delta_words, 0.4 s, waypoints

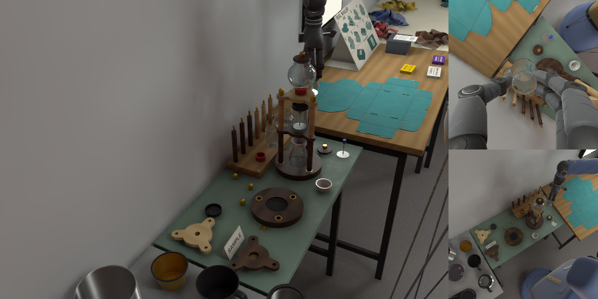R 273 675 1468, -1 100 0, 11 0 -99, 38, tips 0 -30 176, 15 30 178, -15 30 178. Base. Camera 946, -4 56 83, 100 7 0

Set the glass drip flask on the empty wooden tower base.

R left 79 up 42 near 16 cw 2 tipright 1 close 15t500512497i500490497m500491497 B500500500
